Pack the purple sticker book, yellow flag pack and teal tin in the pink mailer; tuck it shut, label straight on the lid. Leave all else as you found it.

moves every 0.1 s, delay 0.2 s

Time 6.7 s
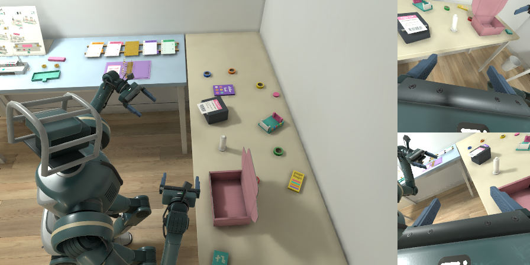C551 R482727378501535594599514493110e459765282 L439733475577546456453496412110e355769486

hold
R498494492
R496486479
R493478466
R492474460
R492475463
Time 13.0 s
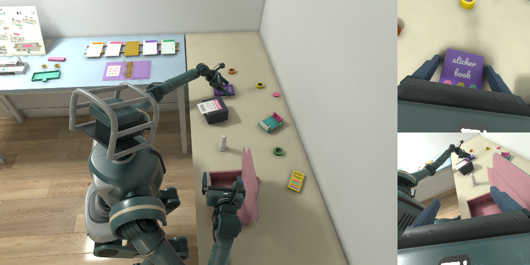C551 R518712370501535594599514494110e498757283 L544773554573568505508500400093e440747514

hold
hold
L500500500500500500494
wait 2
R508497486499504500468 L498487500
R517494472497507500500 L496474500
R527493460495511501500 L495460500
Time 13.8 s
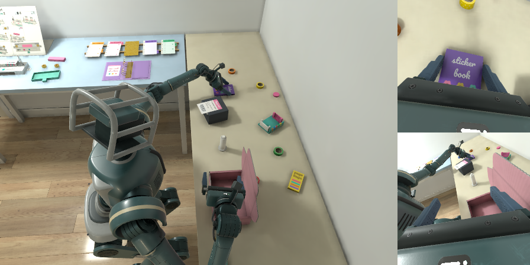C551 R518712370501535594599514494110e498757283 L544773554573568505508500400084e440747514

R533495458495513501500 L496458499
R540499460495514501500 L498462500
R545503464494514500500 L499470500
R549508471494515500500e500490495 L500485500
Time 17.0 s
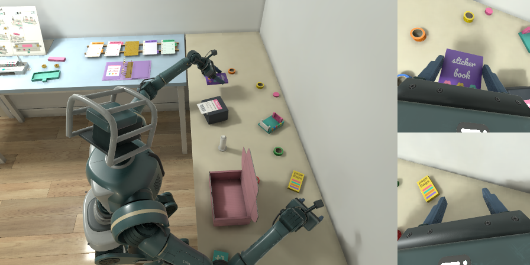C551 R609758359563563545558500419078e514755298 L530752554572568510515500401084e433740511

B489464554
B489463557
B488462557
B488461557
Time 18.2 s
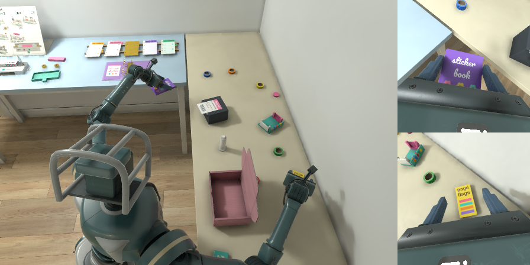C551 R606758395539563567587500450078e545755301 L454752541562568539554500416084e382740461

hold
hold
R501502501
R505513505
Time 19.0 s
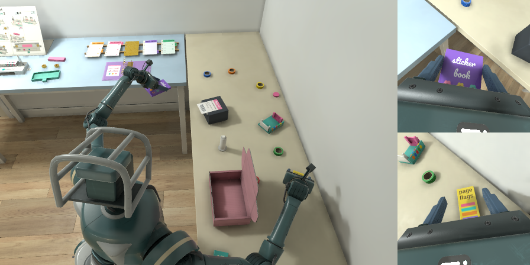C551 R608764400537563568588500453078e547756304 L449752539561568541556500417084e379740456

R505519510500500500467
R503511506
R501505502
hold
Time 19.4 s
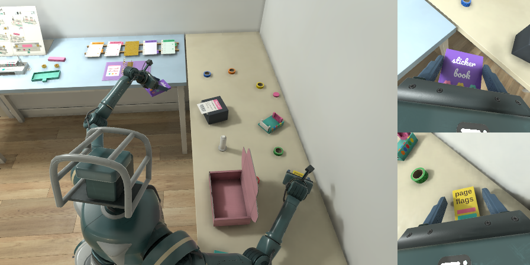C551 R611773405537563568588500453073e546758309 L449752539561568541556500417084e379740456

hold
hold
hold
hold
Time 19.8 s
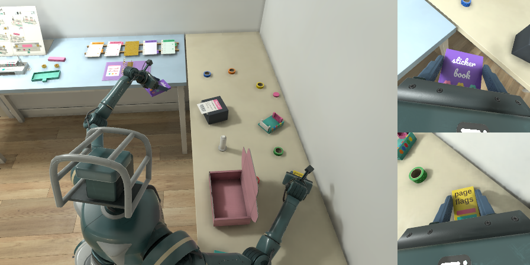C551 R611774405537563568588500453048e546758310 L449752539561568541556500417084e379740456

R500500500500500500495
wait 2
R499485498 L508495486500499500500
R497471495500499500500 L516491472499498501500
R493466489500494500500 L523487461499498502500
R488474486500489500500 L525486457499498501500
R486483485500485500500 L527486454499498501500
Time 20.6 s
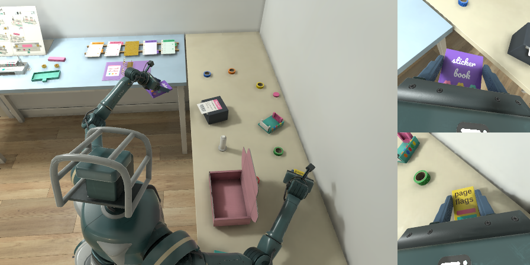C551 R611768404537563569588500453048e547756309 L452750534560569542558500418084e376740455

R484489485500483501500 L527486454499497501500
R484493484500482501500 L527486454498497502500
R484493484500481500500 L527486454
R484492484500481500500 L527485453499498501500
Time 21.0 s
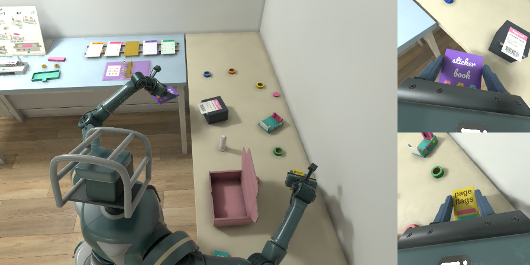C551 R605760398523563574596500471048e549753303 L463744515557570543561500420084e375739455

R485492484500482500500 L527485454499497501500
R485492483500482500500 L528485454499497501500
R485492482499482500500e501497497 L528485454498498502500
R484492483499483500500 L527486455498498502500
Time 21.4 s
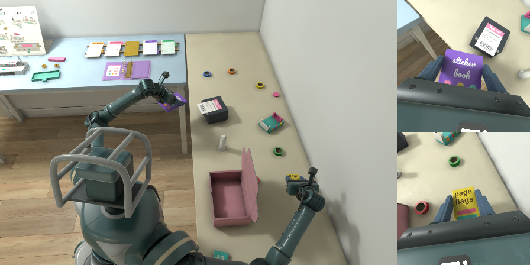C551 R598756392503563578600500497048e549752298 L474739495554572544564500423084e382739457

R485493484500483500500 L526486456499497501500
R488494486500486501500 L522488463500498501500
R491495489500489501500 L517491471499499501500
R495497494500494500500 L509495485e513494501
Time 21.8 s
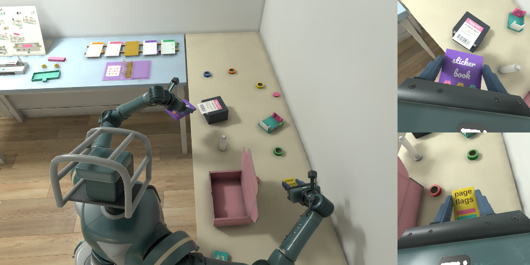C551 R592753385483563576598499522048e550750297 L485733477551574545567500425084e398738460

hold
L500500500500500500500
hold
hold
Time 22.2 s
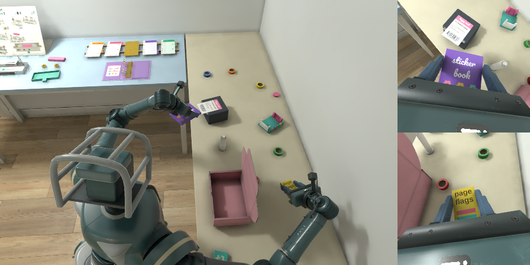C551 R589752382475563574595500532048e550749297 L489730469549574545567500426084e405736460

hold
B499501498
B498505491
B496510479
B494517467
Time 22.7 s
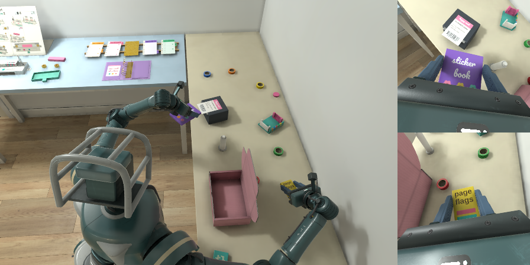C551 R589752381476563574595500531048e550749296 L489730469549574545567500426084e405736460

B492523456
B491528447
B490531439
B489534432
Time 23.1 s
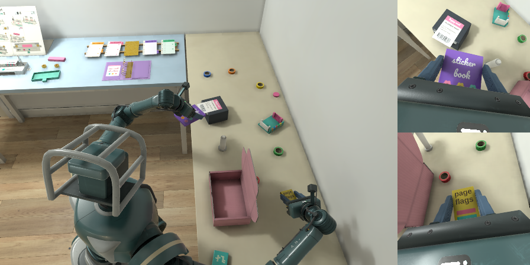C551 R587752371482563576597500523048e541749289 L495730466553574541561500421084e410736465

B489537428
B489539425
B488539425
B488537428
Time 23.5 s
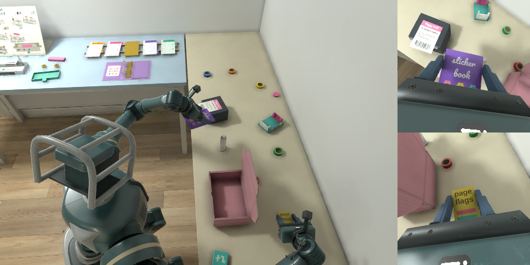C551 R577752345499563578600500502048e518749277 L508730458561574528542500409084e423736474

B489536430
B490534433
B491530441
B491526449
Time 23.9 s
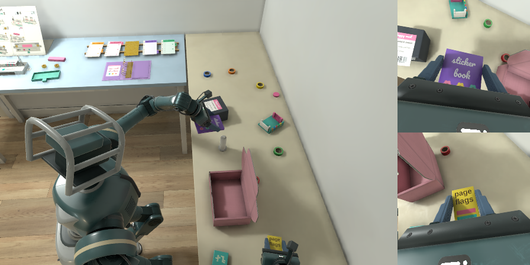C551 R563752323515563577598500481048e490749268 L518730448565574515523500403084e439736481

B493521459
B494516469
B497510480
hold
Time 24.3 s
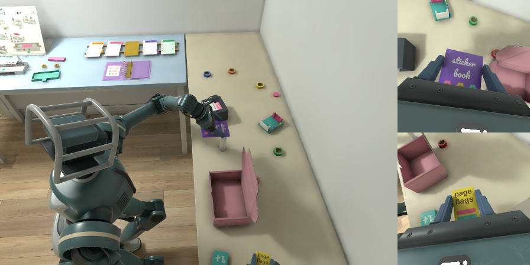C551 R551752310526563574594500467048e470749266 L524730440567574506509500400084e452736484

hold
hold
hold
hold
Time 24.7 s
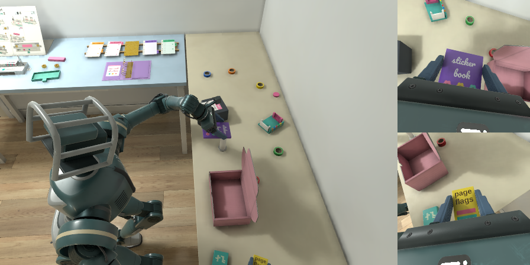C551 R549752308527563573594500465048e465749266 L526730439567574504506500400084e455736484

R490496515500497500500 L495506484499500501500e502496500
R479491530500493500500 L491513467e508494494
R471487541500490500500 L490518454499500502500e516493486
R468486546500489500500 L493520448498500502500e521491480
R467487548500488501500 L498520446e524491475
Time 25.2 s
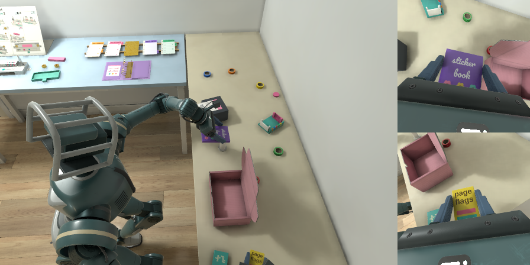C551 R545750314524563574595500469048e465750266 L524733432566575504506499400084e456735483

R467486547500488501500 L503518445499500501500e527494469
R472487539500490500500 L510517445e528491464
R479491530501493500500 L515516446501500500500e527494459
R488494517501496500500 L520514447501501498500e524497456
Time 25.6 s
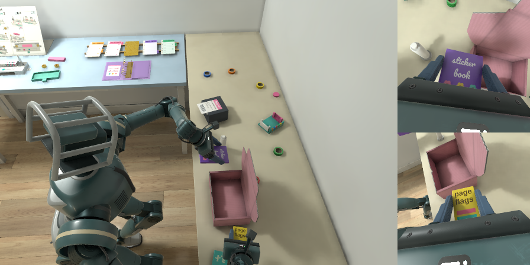C551 R532744334512563577599500485048e467752270 L522741410565576503507498400084e465732473

L522513449501501498500
L522510458501501498500
L518506469501501498500
L510503484
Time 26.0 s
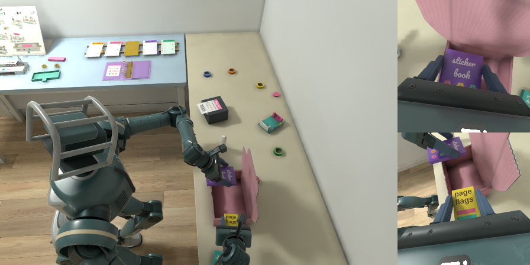C551 R526742342506563578600500492048e469752272 L529747388565576504507499400084e475730455

hold
L501500500
hold
L501501500
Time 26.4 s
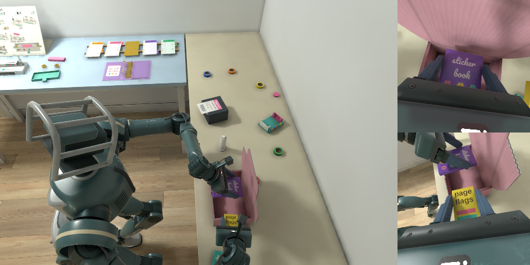C551 R527742342506563578600500492048e468752272 L534749380567574504506500400084e478730447

L506508496
L511518493500501500500
L509528494
L504533498
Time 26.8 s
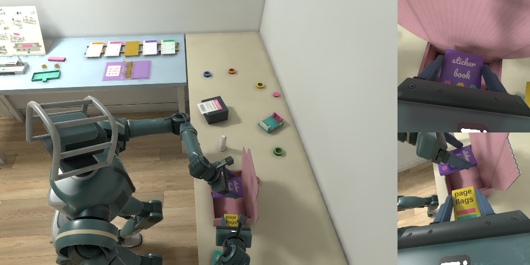C551 R526742342506563578600500492048e468752272 L535750379567574504506500400084e478731446

L500534500
L500532500
L499526500
L500518500500500500513
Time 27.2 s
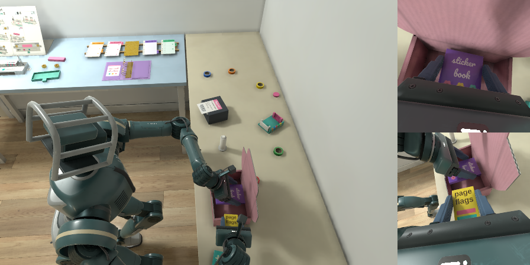C551 R527742342506563578600500492048e468752272 L538763378567574503505500400084e477737446

L500509500500500500500
L500503500
hold
hold
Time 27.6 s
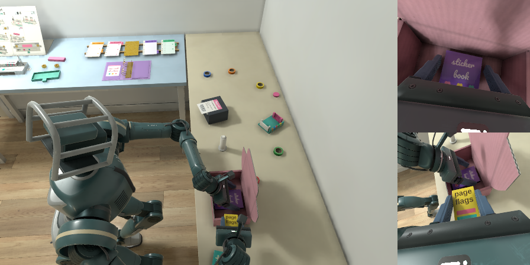C551 R527742342506563578600500492048e468752272 L538771378567574503505500400097e476741446

hold
L498484500
L496467500500500500460
L493453501500501500460
R500500502 L491452503500503500460
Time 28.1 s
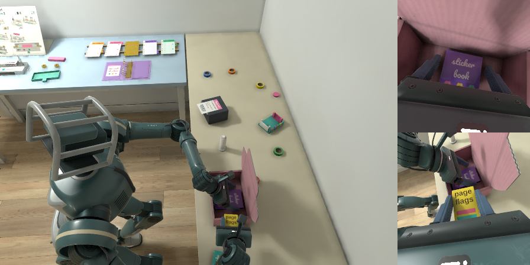C551 R527742342506563578600500492048e468752272 L537771378567574503505500400097e476740446

R499503515500499500500 L486458511501509501460
R498505530500497500500 L482468519502515502460
R497507543500496500500 L483475523502518502460
R497508548500496500500 L486477523502518502465
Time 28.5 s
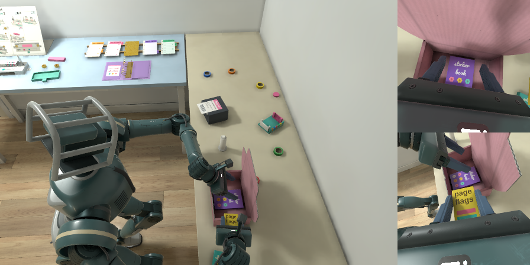C551 R527742344506563578600500492048e469753273 L533751379567574500499500400070e477731449

R497509551500496500500 L490478523502519502500
R497509552500496500500 L493478525501519503500
R497508552500496499500 L496478526501519503500
R497508549500496499500 L500477525502519502500
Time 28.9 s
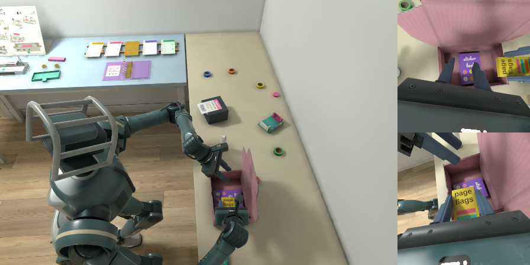C551 R526746363501563578600500498048e474754284 L527741389563576485473503404034e472728463

R498507540500497500500e507502530 L505478525502519502500
R498505530501498500500 L509478526502519502500
R499503516 L512478527502519502500
R500501505500499500500 L515478526502518502500
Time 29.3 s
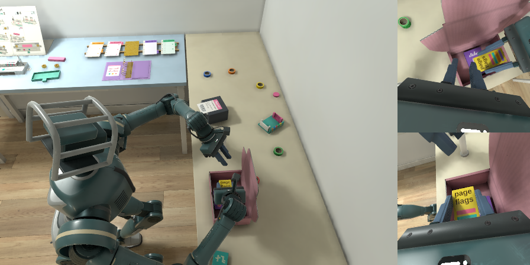C551 R525749383497563577600500504048e479754297 L527731400554579471448504414026e466725473

L519477527502519502500
L522479526501518502500
L521482522501515502500
L517487516502511501500
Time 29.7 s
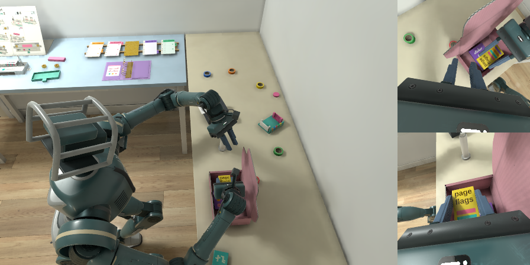C551 R525750387496563578600500506048e480754300 L533722411542581460427504431026e465720475

L509493509501506500500
hold
L500500501
hold
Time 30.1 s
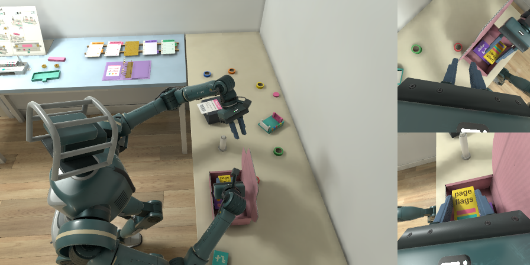C551 R525750387496563578600500506048e480754300 L540716418533583455417503445026e468715470

R501502500
R506513501500501500500
R511525502
R509535502
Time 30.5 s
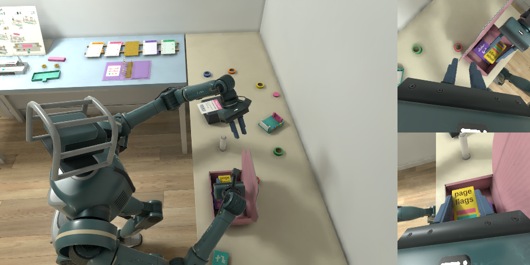C551 R525751387496563578600500505048e480754300 L540716418534583455417504444026e468715470

R504538501
R500533500
R500523500500500500514
R500512500
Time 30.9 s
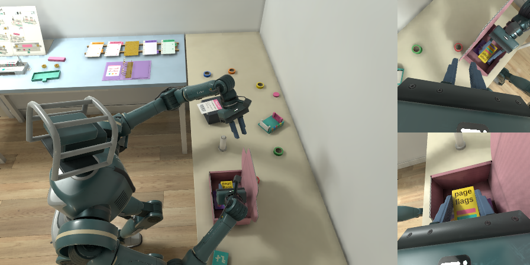C551 R528765388496563578600500505048e477759301 L540716418534583455417504444026e468715470

hold
hold
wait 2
R498484500
R495468498500500500520
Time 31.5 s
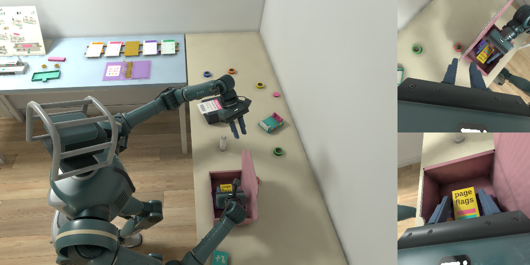C551 R528770388496563578600500505062e476762300 L540716418534583455417504444026e468715470

R493458492500501500500
R493459483500502500500e505488490
R494469468500503500500
R494483455500504500500
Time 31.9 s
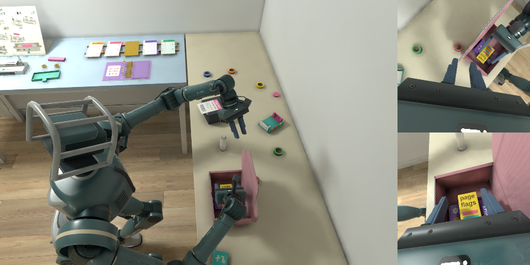C551 R527759387497563578600500504076e478758299 L540716418534583455417504444026e468715470

R494493448501504500500
R495495447501504500500
R495498447500504500500
R494501447500505501500
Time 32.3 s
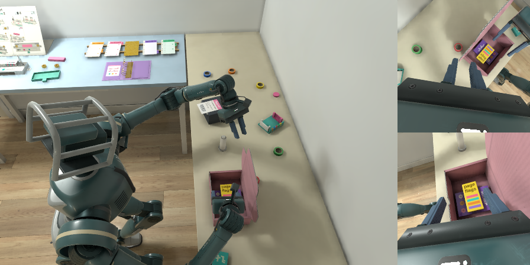C551 R524750370501563578600500499082e474757287 L540716418534583455417504444026e468715470

R494504447500505501500e475504467
R495506447500504500500
R495509447500504500500
R495511449500504500500
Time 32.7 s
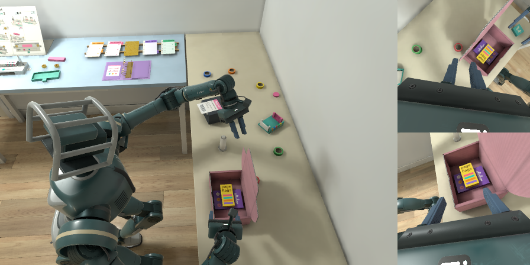C551 R521750348507562578600500492082e464758271 L540716418534583455417504444026e468715470

R495514448500505501500
R495515451500504501500
R496513460500503500500
R497511470500503500500
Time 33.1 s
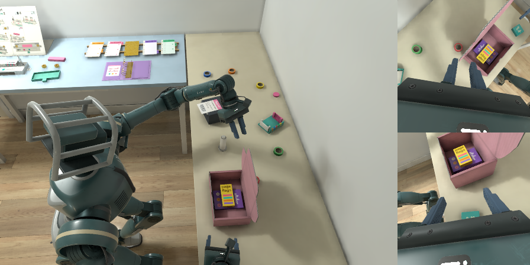C551 R518754326512562578599500485082e451758259 L540716418534583455417504444026e468715470

R499506484
R500502495
hold
hold
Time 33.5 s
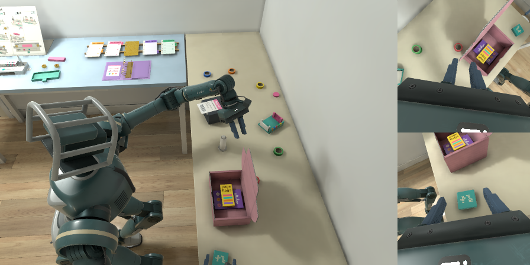C551 R517758313515561577598500481082e443757253 L540716418534583455417504444026e468715470

hold
R500513506500501500500
R501524513500502500500
R501528516500502500500
R502524514
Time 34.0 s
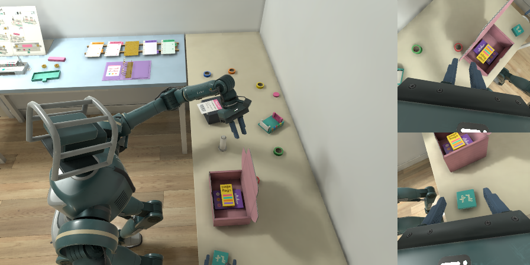C551 R517760313515562577598500480082e442758253 L540716418534583455417504444026e468715470

R502522512500501500500e498513508
R502519510500501500468
R501512506
R501505502
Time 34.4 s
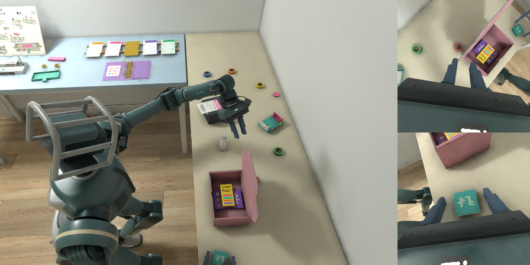C551 R518771319517562577598500478082e441763255 L540716418534583455417504444026e468715470

hold
R500500500
hold
hold
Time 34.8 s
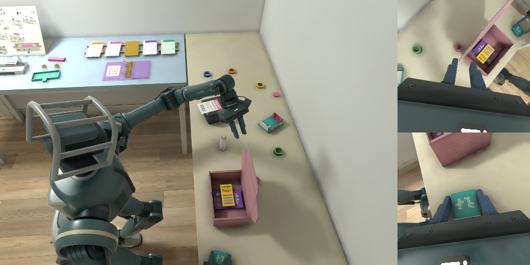C551 R518774321517562577598500478055e441765257 L540716418534583455417504444026e468715470

R499485497500500500494
R499470498501499500500
R501461510503497500500
R501463526505495501500
R503468540507493501500
